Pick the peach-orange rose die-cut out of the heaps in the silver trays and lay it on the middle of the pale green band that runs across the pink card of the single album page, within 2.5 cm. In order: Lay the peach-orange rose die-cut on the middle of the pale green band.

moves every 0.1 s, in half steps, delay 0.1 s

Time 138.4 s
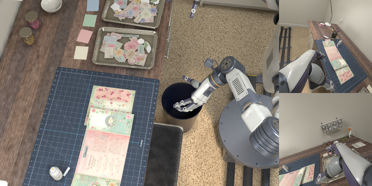C563 R524826510442554438421484560096t515488623i521606624m504606625r487607622l472604602e589860584 L522842421431562538528475593096t515512623i521394624m504394625r487393622l472396602e583782353

hold
B500500504
B500500515
B500500531
B500500546
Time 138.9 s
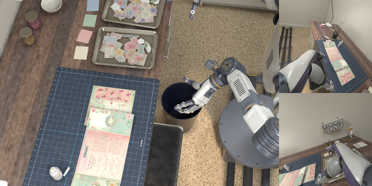C563 R523826507444553437420484558096t515488623i521606624m504606625r487607622l472604602e587860583 L523842418430562536526475593096t515512623i521394624m504394625r487393622l472396602e584782352

B500500558
B500499567
B500499573
B500500574
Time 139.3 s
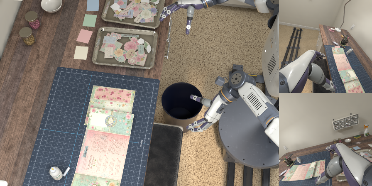C563 R516826484456554428411484542096t515488623i521606624m504606625r487607622l472604602e568860572 L533842397425562523509475596096t515512623i521394624m504394625r487393622l472396602e603782343

B500500572
B500500567
B500499560
B500500548
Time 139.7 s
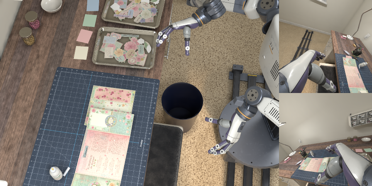C563 R515826457472554421404484523096t515488623i521606624m504606625r487607622l472604602e547860554 L549842375422562507489475596096t515512623i521394624m504394625r487393622l472396602e629782337

B500500533
B500500517
hold
hold
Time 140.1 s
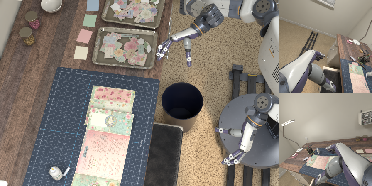C563 R516826446479554418402484515096t515488623i521606624m504606625r487607622l472604602e538860542 L556842367421562500481475595096t515512623i521394624m504394625r487393622l472396602e642782336

hold
hold
hold
E497500
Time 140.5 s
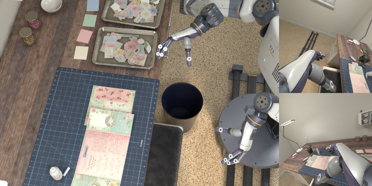C563 R516826447478554418402484515096t515488623i521606624m504606625r487607622l472604602e538860543 L556842367421562500481475595096t515512623i521394624m504394625r487393622l472396602e642782336

E478500
E449500
E421500
E409500
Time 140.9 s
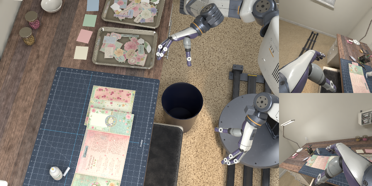C563 R516826447478554418402484515096t515488623i521606624m504606625r487607622l472604602e538860543 L556842367421562500481475595096t515512623i521394624m504394625r487393622l472396602e642782336

E420500
hold
hold
hold
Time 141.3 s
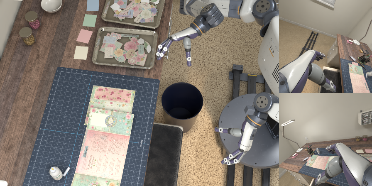C563 R516826447478554418402484515096t515488623i521606624m504606625r487607622l472604602e538860543 L556842367421562500481475595096t515512623i521394624m504394625r487393622l472396602e642782336

hold
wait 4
Ri499500500m500490500r500497501
Ri497500500m500466493r500476499l501488505
Ri495500500m501445471r501442481l504457504
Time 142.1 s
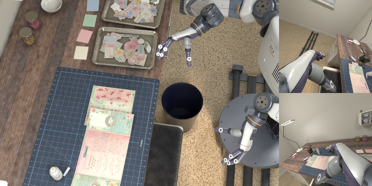C563 R516826447478554418402484515096t515488623i521606624m504604625r487606622l472604602e538860543 L556842367421562500481475595096t515512623i521394624m504394625r487393622l472396602e642782336

Ri495500500m502452457r502441455l507438480
Rm501475462r502464451l505452456
Rm501493481r501490469l502480458
Rm501498493l500499477
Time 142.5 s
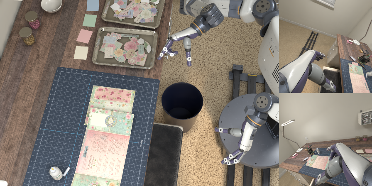C563 R516826447478554418402484515072t515488623i515605624m505545584r489540581l478540584e538860543 L556842367421562500481475595096t515512623i521394624m504394625r487393622l472396602e642782336

Rm501500495r501500498l501500495
Rm500500496r501501495l501500497
Rr500500498
R498502504502500502500t500509502i500485502r500501497
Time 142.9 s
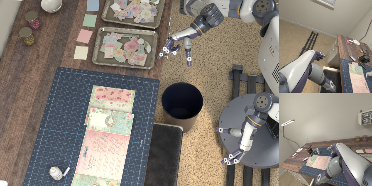C563 R516826447478554418402484515072t515488623i515605624m506544575r490540569l479538562e538860543 L556842367421562500481475595096t515512623i521394624m504394625r487393622l472396602e642782336

R491506511507498507500t500512501i500483498
R482512520515494512500t500513501i500485496
R472518531520492516500t500510497i501487483
R465522538526490519500t500510492
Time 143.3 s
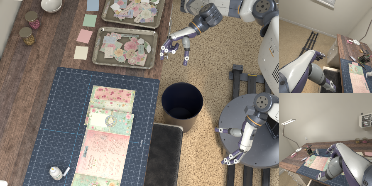C563 R514827449477557421403479513051t515500625i515588622m506544574r490541566l479539560e539860546 L556842367421562500481475595096t515512623i521394624m504394625r487393622l472396602e642782336

R465524540526488521500t500512484i500497493
R465524538526488519500t501510490i500500501
R465524538528488519500t500509500i501491496m500500498r500500498l500501498
R463526540528488519500t500499500i500499497m501500500r500499500l500501500
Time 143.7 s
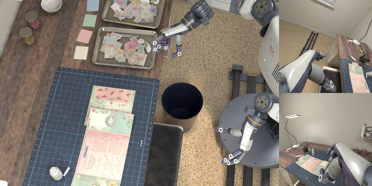C563 R506832457474567430407464500032t516514611i516580611m506544574r490541566l479539560e546859558 L556842367421562501481475595096t515512623i521394624m504394625r487393622l472396602e642782336

R461528542528486517500t499500498i499501500m500500501
R463528540526486517500t500498493i500504500m500500501r500500501l500500501
R463530540528486517500t500500495
R463532540528486515500i500501499
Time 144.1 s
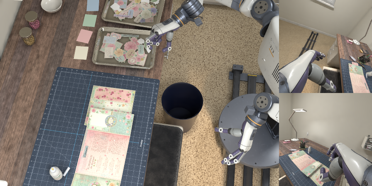C563 R498838466471576442413454482029t516516610i516577609m506544575r490540566l479540560e553855568 L556842367421562500481475595096t515512623i521394624m504394625r487393622l472396602e642782336

R461532542529484513500
R461534542529484513500
R461534542529484511500
R459538543529482511500
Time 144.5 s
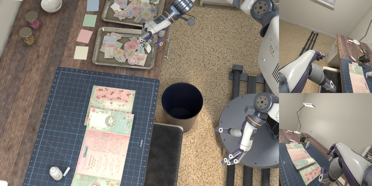C563 R490845475468584456422450463030t516516607i516578608m506544574r490540566l478539560e558852573 L556842367421562500481475595096t515512623i521394624m504394625r487393622l472396602e642782336

R459540543529482509500
R458544545529482509500
R458546545529482507500
R454550547529482507500
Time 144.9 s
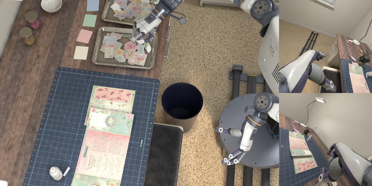C563 R480855486466590471433456441030t516516607i516578608m506544574r490540566l478539560e560850576 L556842367421562500481475595096t515512623i521394624m504394625r487393622l472396602e642782336

R454554549530480505500
R452560551530480504500
R452566551530480500500
R450574552529482497500
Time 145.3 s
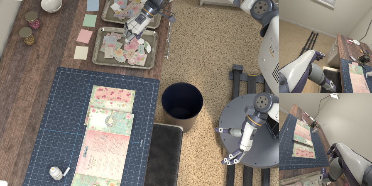C563 R470867496466593486444468424030t516516607i516578608m506544574r490540566l478539560e558852573 L556842367421562500481475595096t515512623i521394624m504394625r487393622l472396602e642782336

R452576551525484497500
R456580547519486494500
R461580542513490491500e479514475
R466574536511494491500
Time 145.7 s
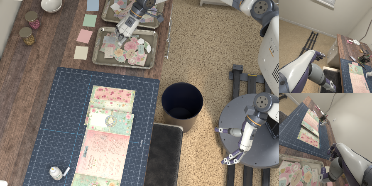C563 R461882506470595497451482415030t516516607i516578608m506544574r490540566l478539560e555855569 L556842367421562500481475595096t515512623i521394624m504394625r487393622l472396602e642782336

R475558527507496493500
R484540516503498494500
R493520507
hold
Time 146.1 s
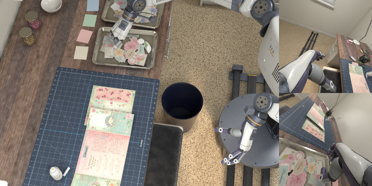C563 R456895512476597500454489412030t516516607i516578608m506544574r490540566l478539560e551858565 L556842367421562500481475595096t515512623i521394624m504394625r487393622l472396602e642782336

hold
hold
R498514504499500492500
R495532505500500482500
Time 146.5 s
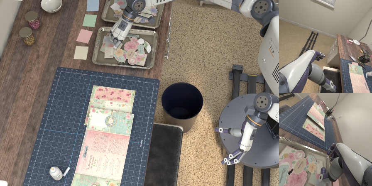C563 R456895512476597500454489412030t516516607i516578608m506544574r490540566l478539560e551858564 L556842367421562500481475595096t515512623i521394624m504394625r487393622l472396602e642782336

R493552505499500476500
R493564507499500474500
R495562507499500478500
R498554504500500484500
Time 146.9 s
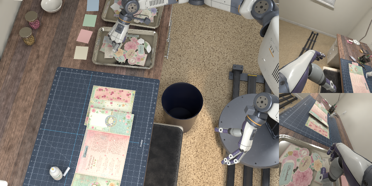C563 R455907514494600500452496412030t516516607i516578608m506544574r490540566l478539560e545861555 L556842367421562500481475595096t515512623i521394624m504394625r487393622l472396602e642782336

R498542502501500490500
R500532502
R500516502
hold
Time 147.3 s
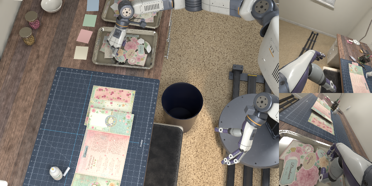C563 R455914514500600500452500412030t516516607i516578608m506544574r490540566l478539560e543863551 L556842367421562500481475595096t515512623i521394624m504394625r487393622l472396602e642782336

hold
R498506502
R496512502
R496514502
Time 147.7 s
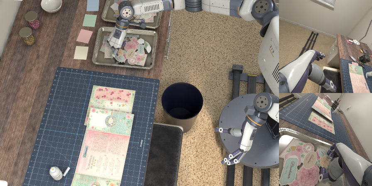C563 R455916515500600500452500412030t516516607i516578608m506544574r490540566l478539560e543863551 L556842367421562500481475595096t515512623i521394624m504394625r487393622l472396602e642782336

R498508500
R500504500
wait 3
R500502500
hold
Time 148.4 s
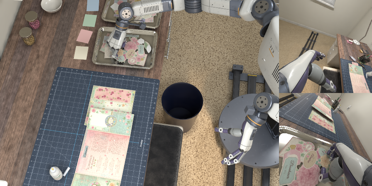C563 R454917515500600500452500412030t516516607i516578608m506544574r490540566l478539560e543864550 L556842367421562500481475595096t515512623i521394624m504394625r487393622l472396602e642782336

R500502500
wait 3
R500502500
R500504500
hold
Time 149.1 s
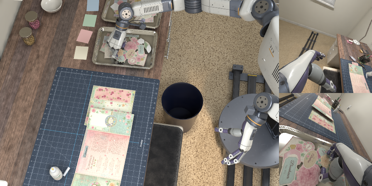C563 R454918515500600500452500412030t516516607i516578608m506544574r490540566l478539560e543864550 L556842367421562500481475595096t515512623i521394624m504394625r487393622l472396602e642782336

hold
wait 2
R500502500
hold
hold
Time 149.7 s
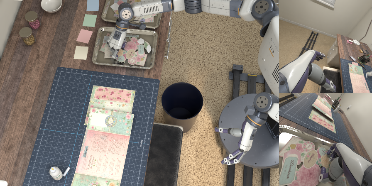C563 R454918515500600500452500412030t516516607i516578608m506544574r490540566l478539560e543864550 L556842367421562500481475595096t515512623i521394624m504394625r487393622l472396602e642782336

hold
R500502500
R500504500
hold
hold
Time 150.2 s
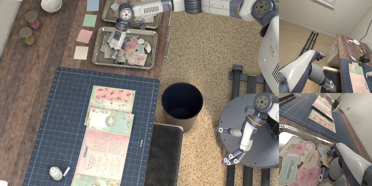C563 R454919514500600500452500412030t516516607i516578608m506544574r490540566l478539560e543864550 L556842367421562500481475595096t515512623i521394624m504394625r487393622l472396602e642782336

hold
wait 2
R500502502
hold
hold
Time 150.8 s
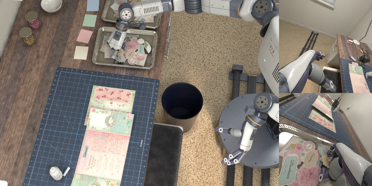C563 R454919515500600500452500412030t516516607i516578608m506544574r490540566l478539560e543864550 L556842367421562500481475595096t515512623i521394624m504394625r487393622l472396602e642782336

hold
R500504500
hold
hold
hold
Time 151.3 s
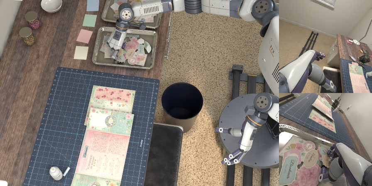C563 R454919515499600500452500412030t516516607i516578607m506544574r490540566l478539560e543864550 L556842367421562500481475595096t515512623i521394624m504394625r487393622l472396602e642782336

hold
Ri500499500
hold
Rt501504499i501495500
hold
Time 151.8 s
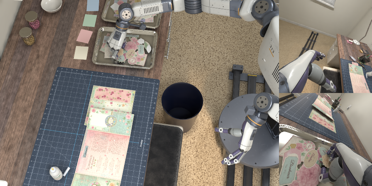C563 R454919515499600500452500412030t516516607i516578607m506544574r490540566l478539560e543864550 L556842367421562500481475595096t515512623i521394624m504394625r487393622l472396602e642782336

R500504500i500499500
Ri500499500m500500499r500500499l501500499
Rm500500497r500500497l501500498
Rl500500498
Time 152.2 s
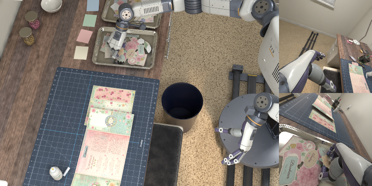C563 R454919515499600500452500412024t517520606i517574607m506544574r490540566l479540559e543865550 L556842367421562500481475595096t515512623i521394624m504394625r487393622l472396602e642782336

Rm500500498l500500498
Rt500501500m500500498r500501499
Rr500501499
hold
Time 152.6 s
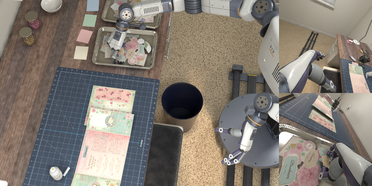C563 R454919515499600500452500412023t517520606i517574607m506544571r490541563l479540557e543865550 L556842367421562500481475595096t515512623i521394624m504394625r487393622l472396602e642782336

R500500500t500499500m500500502r500500501l500500501
R500498500t500498500i500501501m500500503r500500502l500500502
R500494500m500500504
R500490500r500500502
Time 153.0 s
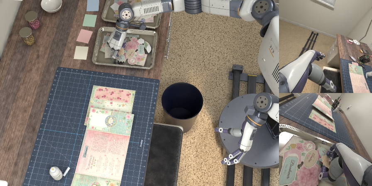C563 R454919515500600500452500412024t517519606i517574607m506544573r490541564l479540558e543864550 L556842367421562500481475595096t515512623i521394624m504394625r487393622l472396602e642782336

R500486500l500500501
R500482500r500499501
R500478500
R500482500
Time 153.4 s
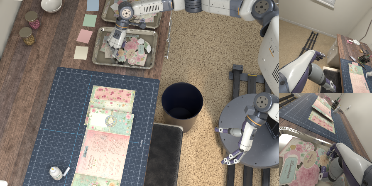C563 R454916515500600500452500412025t517519606i517575608m506544574r490540566l478539559e543864551 L556842367421562500481475595096t515512623i521394624m504394625r487393622l472396602e642782336

R498490500
hold
hold
hold
hold
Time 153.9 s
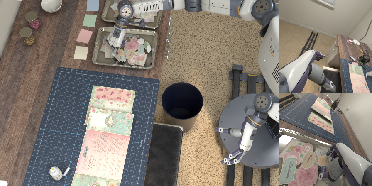C563 R454914515500600500452500412025t517519606i517575608m506544574r490540566l478540559e543863551 L556842367421562500481475595096t515512623i521394624m504394625r487393622l472396602e642782336

hold
R500498498
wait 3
R500502500500506500500t499497501i499504500
R498506498500512500500
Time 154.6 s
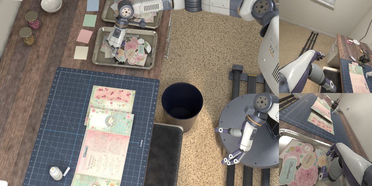C563 R454914514500600500452500412025t517519606i517575608m506544574r490540566l478540559e543863551 L556842367421562500481475595096t515512623i521394624m504394625r487393622l472396602e642782336

R498508496500514500500
R498510496500514500500
R498510498500512500500
R498510498500508500500
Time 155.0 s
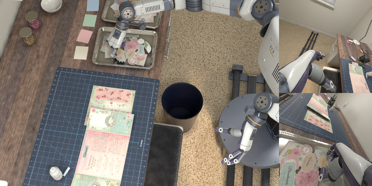C563 R454915514500600500444500417030t516516607i516578608m506544574r490540566l478540559e544864552 L556842367421562500481475595096t515512623i521394624m504394625r487393622l472396602e642782336

hold
hold
hold
R500508500
